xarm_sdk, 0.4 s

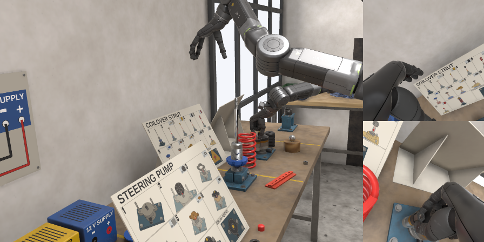R 526 -282 108, 0 0 -100, 93 -37 0, 6, tips 15 32 125, 15 62 126, 6 43 74, -10 40 66, -22 39 60. L 614 47 501, 0 0 -100, -100 0 0, 96, tips 15 12 123, 21 -106 124, 4 -106 125, -13 -107 122, -28 -104 102. Base. Camera 78 1254 567, 47 -85 -23, -88 -48 -5
right.set_servo_cartesian([525.6, -281.8, 107.6, 179.8, -0.1, 68.2])
right.set_gripper_position(49)
right.move_thumb(14.8, 32.0, 124.6)
right.move_index(15.3, 61.8, 126.2)
right.move_middle(6.2, 43.3, 74.3)
right.move_ring(-10.2, 39.9, 65.9)
right.move_little(-21.7, 39.1, 59.9)
left.set_servo_cartesian([614.2, 46.5, 501.3, 179.9, 0.1, -89.9])
left.set_gripper_position(850)
left.move_thumb(15.1, 12.0, 123.1)
left.move_index(21.1, -105.7, 124.2)
left.move_middle(4.0, -106.2, 125.3)
left.move_ring(-12.5, -106.9, 121.5)
left.move_little(-28.1, -104.4, 102.2)
base.move(0.0, 0.0, 0.0)

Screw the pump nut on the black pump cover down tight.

right.set_servo_cartesian([525.4, -281.6, 106.6, 180.2, -0.1, 43.1])
right.set_gripper_position(0)
right.move_thumb(16.9, 48.5, 118.5)
right.move_index(18.5, 43.3, 119.0)
right.move_middle(6.2, 43.5, 70.3)
right.move_ring(-10.1, 39.9, 61.9)
right.move_little(-20.7, 39.1, 56.9)
left.set_servo_cartesian([614.0, 46.5, 501.4, 179.9, 0.1, -89.9])
